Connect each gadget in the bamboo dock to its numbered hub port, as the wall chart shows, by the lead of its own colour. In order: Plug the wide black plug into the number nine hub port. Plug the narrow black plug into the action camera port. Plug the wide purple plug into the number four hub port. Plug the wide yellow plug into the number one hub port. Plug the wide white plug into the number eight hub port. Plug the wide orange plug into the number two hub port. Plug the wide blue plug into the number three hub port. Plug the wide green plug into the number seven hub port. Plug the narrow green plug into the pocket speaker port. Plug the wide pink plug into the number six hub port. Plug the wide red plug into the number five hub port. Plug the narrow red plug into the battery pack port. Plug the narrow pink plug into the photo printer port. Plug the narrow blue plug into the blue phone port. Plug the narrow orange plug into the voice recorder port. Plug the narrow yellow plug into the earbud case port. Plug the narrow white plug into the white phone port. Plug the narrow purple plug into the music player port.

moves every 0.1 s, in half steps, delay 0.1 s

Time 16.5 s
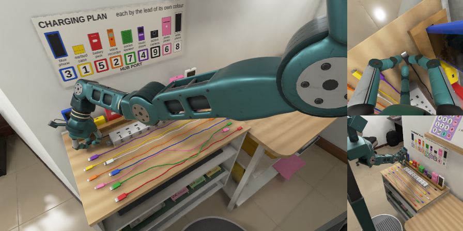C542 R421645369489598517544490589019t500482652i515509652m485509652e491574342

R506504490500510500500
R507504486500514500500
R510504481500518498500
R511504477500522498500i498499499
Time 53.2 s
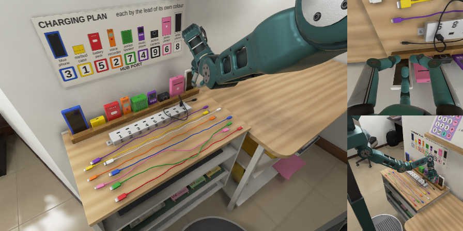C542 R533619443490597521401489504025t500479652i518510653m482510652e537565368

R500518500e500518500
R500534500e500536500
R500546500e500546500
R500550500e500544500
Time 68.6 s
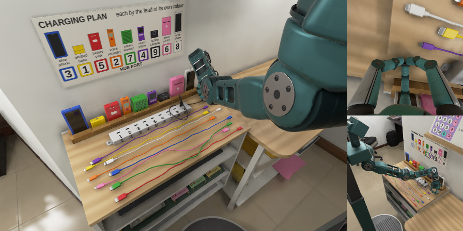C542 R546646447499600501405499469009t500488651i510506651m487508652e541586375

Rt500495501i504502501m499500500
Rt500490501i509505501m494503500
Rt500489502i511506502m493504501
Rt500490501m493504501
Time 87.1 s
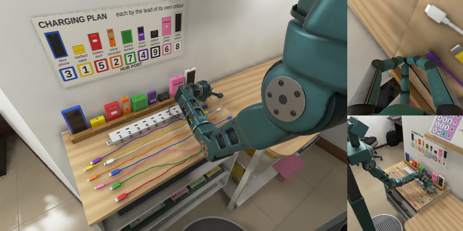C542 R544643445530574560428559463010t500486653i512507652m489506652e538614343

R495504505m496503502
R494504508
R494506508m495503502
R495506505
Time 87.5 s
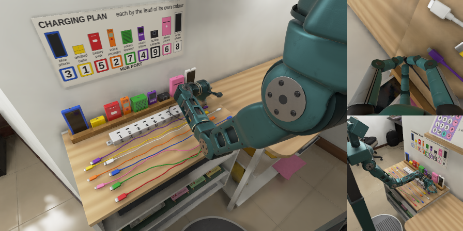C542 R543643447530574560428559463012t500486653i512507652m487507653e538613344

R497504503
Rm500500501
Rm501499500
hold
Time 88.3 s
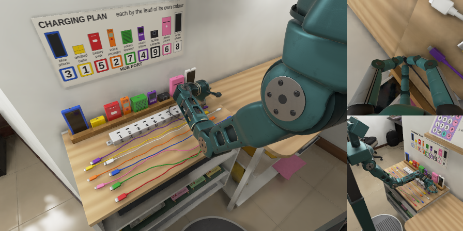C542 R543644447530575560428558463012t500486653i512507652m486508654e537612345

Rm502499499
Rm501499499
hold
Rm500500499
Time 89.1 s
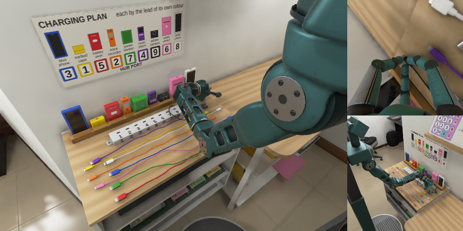C542 R543644447530575560428558463010t500486653i512507652m489506652e537612345

R500496500
R500492500
R503488495
R504488493
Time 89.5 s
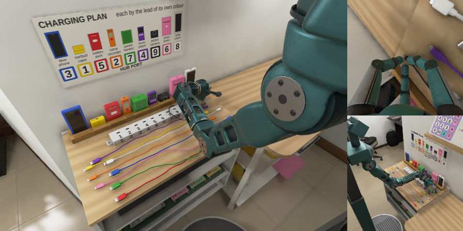C542 R543643447530575560428558463011t500486653i512507652m488507652e537612345

R508492490
R510496489
R508498490
R505498495
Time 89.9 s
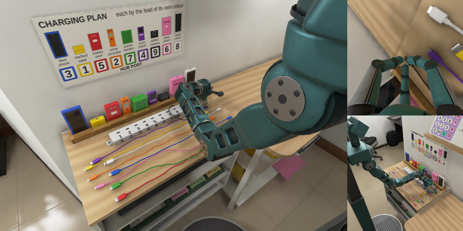C542 R545641445529575560428558463011t500486653i512507652m488507652e538614343

R503500497
hold
hold
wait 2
R497500503495500495500t500496500i504502500m497502500
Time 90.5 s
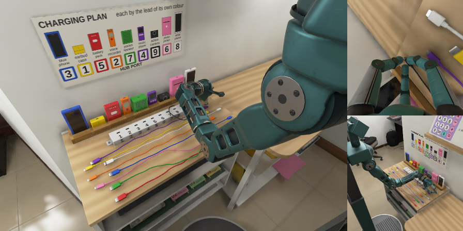C542 R545641444530575560428558463011t500486653i512507652m488507652e539614342

R494498508489502488500
R491498513483504484500
R491500513480504480500
R492504510480504478500
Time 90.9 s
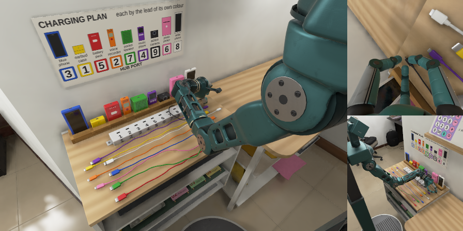C542 R544641446538577552433561458018t500482653i515509652m485509652e536611346

R492508508480502478500
R493512506486502485500
R497514505492502492500
R499514502
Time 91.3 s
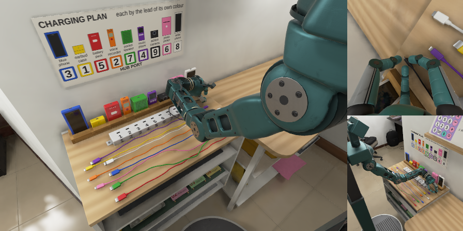C542 R543643447549577541440564452019t500482653i515509652m485509653e531605354

R499510502
R500506500
hold
hold
hold
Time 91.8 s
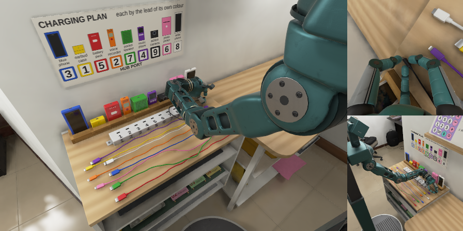C542 R543645448550577541441564452019t500482653i515509652m485509652e530603356

Rt500503500i498499500m502499500
R500502498t500506500i496498500m504498500
R500504498
Rt500505500i496498500m504498500
Rt500501500i499500500m501500500
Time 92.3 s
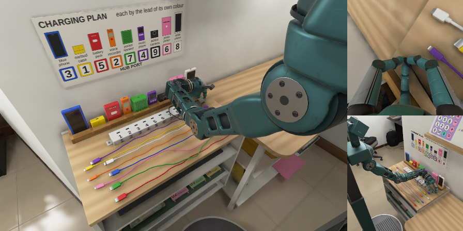C542 R543645447550577541441564452010t500487653i512507652m488507652e530603356

Rt500503498i496498498m504497498
Rt500503498i496498497m504497497
Rt500505498i494497497m506497497
Rt500503499
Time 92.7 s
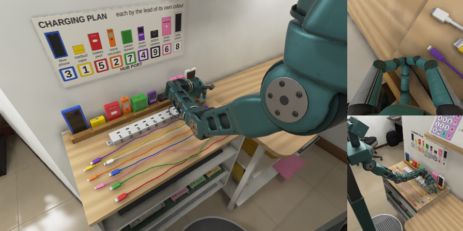C542 R543645447550577541441564451006t500491651i511506651m490506652e530603356

hold
hold
R503498497
R507494494500498500500
R512494489
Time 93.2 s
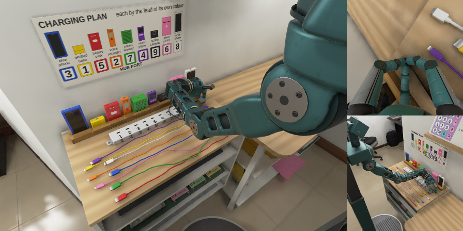C542 R543645447549577541441564451005t500492651i511506652m490506652e531605354

R514496484500498500500
R516500481500496500500
R514500484m506497498
R508502490
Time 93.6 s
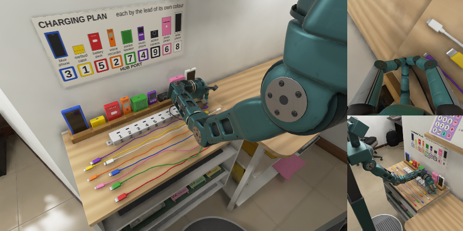C542 R546644444548577542442564450005t500492651i511506652m490506652e533608350

R501506496500498500500i494498498m506497497
Ri494498498m506497497
Ri494498498m506498497
Ri494498497m506498497
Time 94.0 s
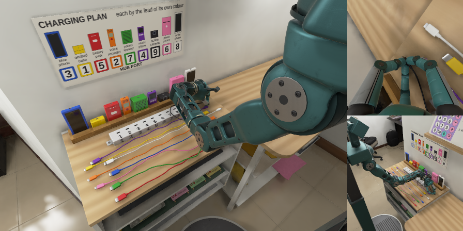C542 R547645443548577543442564449004t500493651i511506652m490506652e535610348

Ri494498497m506498497
Ri494498497m506498497
Rt500500501i496499498m504499498
Rt500500501i499500499m501500499
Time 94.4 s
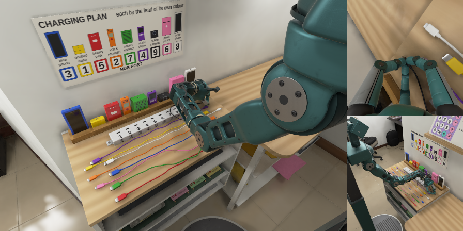C542 R547645443548577543442564449004t500493651i510506652m490506652e535610348

Rt500499500i501500500m499500500
Rt500498499i501501500
Rt500497499i502501500m499501500
Rt500497500i503502500m498501500
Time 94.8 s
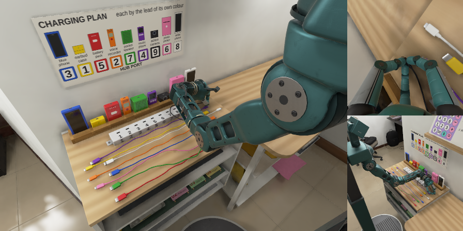C542 R547645443548577543442564449006t500492651i511506652m489507652e535610348

Rt500494501i505503500m496503500
Rt500494501i506503500m495503500
Rt500494501i506503501m495503500
Ri505503501m495503501
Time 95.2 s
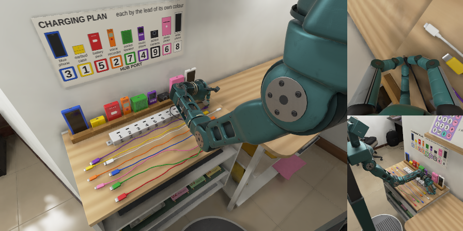C542 R547645443548577542442564449014t500486651i514508651m487508652e535610348

Rt500498501i504503502
hold
Ri504502502
R502502500
R502500500i504502502m497502502
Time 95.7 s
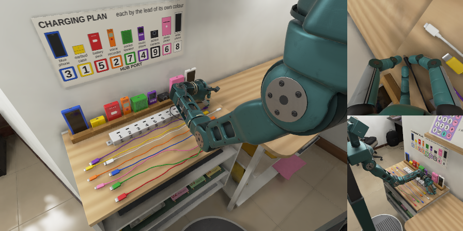C542 R547645443548577543442564450020t500482652i516509652m484509652e535610348

hold
R500502500
Ri503502502
Rm499501501
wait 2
R498502500m499500501
R496500501i502501502
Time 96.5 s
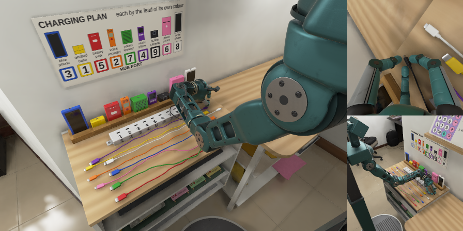C542 R547644442548577543442564449021t500482653i517510653m483510653e535610348

R495498503i502501501
R495498505m501500500
R496496507m502499499
R498496507
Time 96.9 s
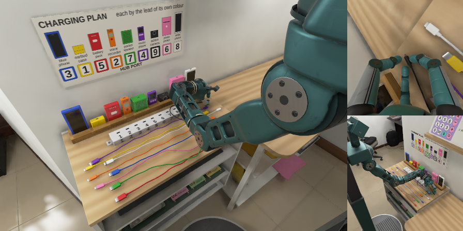C542 R546644443548577542442564449023t500482653i518510654m483510654e534609349

R498496507i498499499
R498496507i497498499
R498494507
R498494509
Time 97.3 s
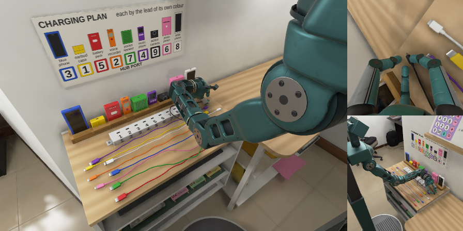C542 R545643444548577542442564449021t500482653i517510653m484509653e533608350

R496496509
R496498507
R498498507
R498498507
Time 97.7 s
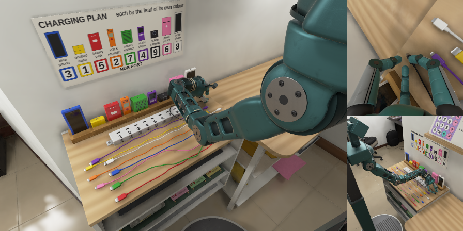C542 R544642446548577542442564449020t500482653i516509653m484509653e533606353

hold
hold
hold
hold
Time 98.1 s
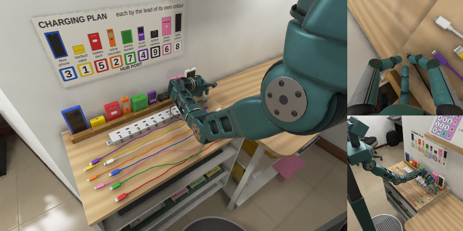C542 R544642447548577542442564449020t500482653i516509653m484509653e532606353

hold
hold
R498498500
R499496502
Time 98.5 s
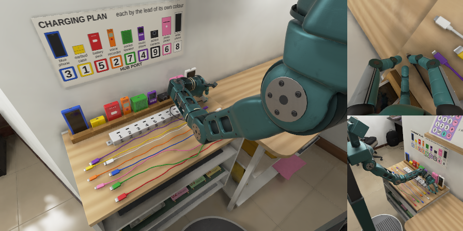C542 R544642447548577543442564449020t500482653i516509653m484509653e532606353

R499496502
R499498502
hold
hold
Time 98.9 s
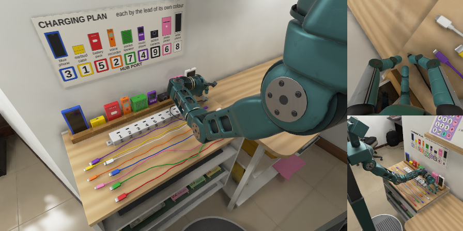C542 R544641448548577543442564449020t500482653i516509653m484509653e532606354

hold
R499500502
hold
R499500504
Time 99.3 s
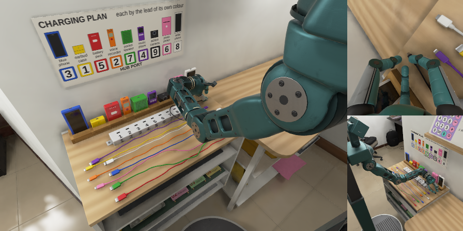C542 R544641448548577543442564449020t500482653i516509653m484509653e532605354

R499502504
R499502504
R497502505
R499500502
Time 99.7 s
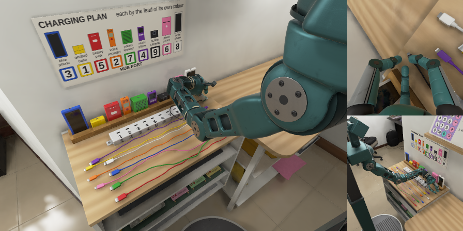C542 R543642449548577543442564449020t500482653i516509653m484509653e532604355

hold
hold
R500500500
hold
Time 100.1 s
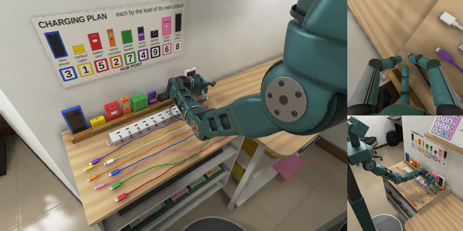C542 R543642449548577543442564449020t500482653i516509653m484509653e531604355

hold
hold
R499502502
R499504502
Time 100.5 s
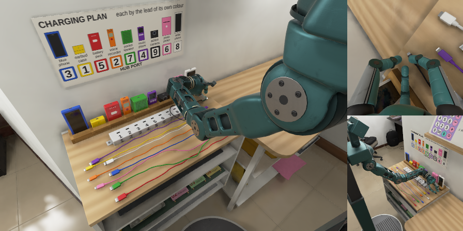C542 R543642449548577543442564449020t500482653i516509653m484509653e531604355

R500504502
R500504500
R500504500
hold
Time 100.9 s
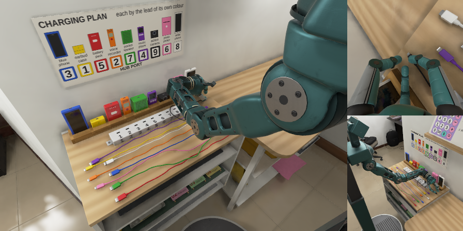C542 R543643449548577543442564450019t500482653i515509653m484509653e531604356

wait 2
R500500500
R500498500
R500496500
hold
R500498500
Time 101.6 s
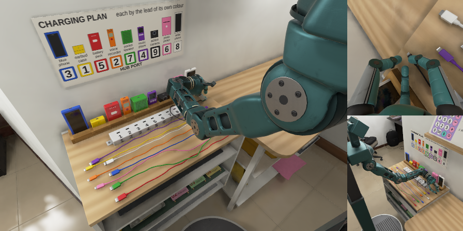C542 R543642449548577542442564449019t500482653i515509653m484509653e531604356

hold
hold
hold
hold
R500502498502498501500
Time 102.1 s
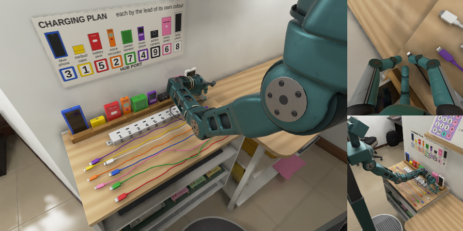C542 R543642449548577543442564449019t500482653i515509653m484509653e531604356

R501504496505496505500
R503504495508500508500
R501502498510502508500
R502502500505502505500
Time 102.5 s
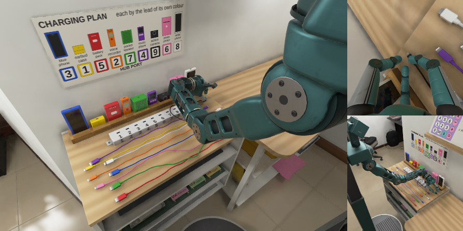C542 R543643449544577546440564452019t500482653i514508652m484509653e533606353

hold
hold
R501504498505502503500t500503500i499499501m503498500
R503504495510504508500t500505500i497498501m505497500
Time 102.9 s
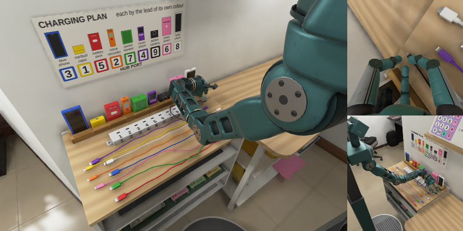C542 R543643449543576548438564454018t500482653i514508652m484509653e533606353

R502504493508506508500t500505500i497498501
R502504493508506506500t500505500i497498501m505497500
R501504496505506503500t500505500i496498501m505497500
R501504496500508500500t500505500i496498501m505497500
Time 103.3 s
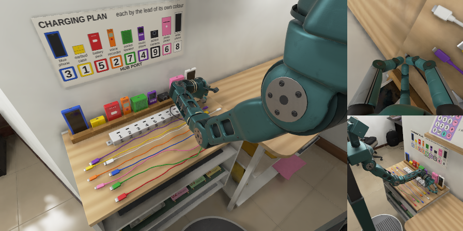C542 R544643447542575551433563461006t500488653i508505652m490506653e534608351

R501504496497506497500t500505500i496498501m505497500
R500504498493504496500t500502500i499500500m502499499
R498504500485504491500t500505497i495497497m507496496
R499504502480502487500t500506497i495497497m508496496
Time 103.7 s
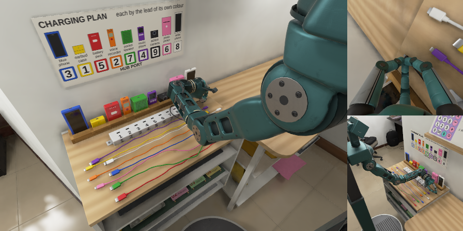C542 R544643447546576546434564461000t500491654i505503653m492505654e533607352

R499504504480500485500
R499502502482500486500
R500502502487500491500
hold
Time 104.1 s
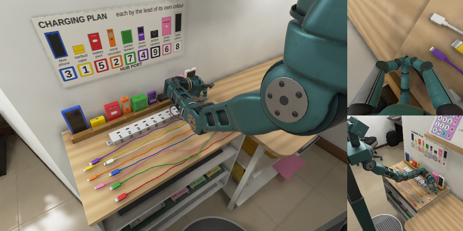C542 R544643447554576536440565453000t500492653i506503653m492504654e529601358

R502504500
Rt500504497
Ri495497497
Rt500504498
hold
R501504498t500504498m506496496
Ri496498498
R503504497
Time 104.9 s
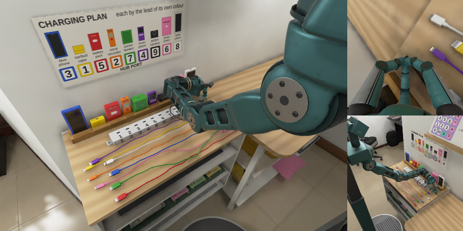C542 R544644447554576535441565452000t500491653i505503653m493504654e529600359

hold
R501504498
hold
Rt500503498
R503504497500500502500t500501498i499499498m504498497
R505504497503500503500t500498499i503502499m500500498
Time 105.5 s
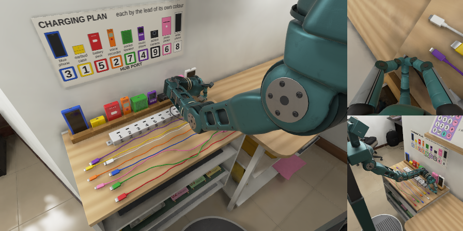C542 R544644447554576535441565452000t500491653i505503652m492504653e529600359

R505506497503500503500t500496500i506503500m497502499
R503506497503500503500
R501506498503500503500i506503502
R502506500503500503500t500500501i506503503
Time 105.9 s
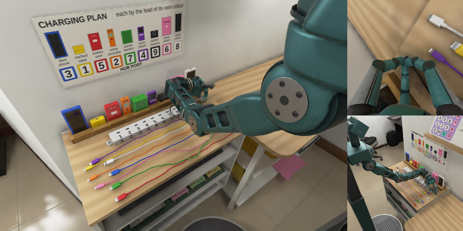C542 R544644446553577537439564454004t500488652i507504650m491505652e530602357

Rt500501500i506503504m499500501
hold
R500506500500500500500i507504505m500500501
Rt500501500
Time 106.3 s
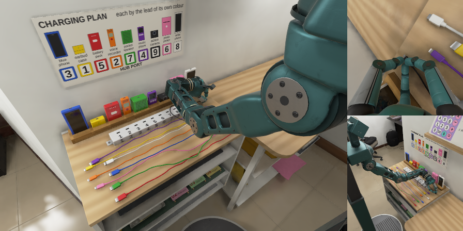C542 R544644446552577538438564455004t500488652i507504650m490506652e530603357

Ri508504505
Rm501500500
Rt500499500i510506505m499501500
R502506501i511507505
R503508503i512507505
Rt500499500i513507505
R505510503i513508505
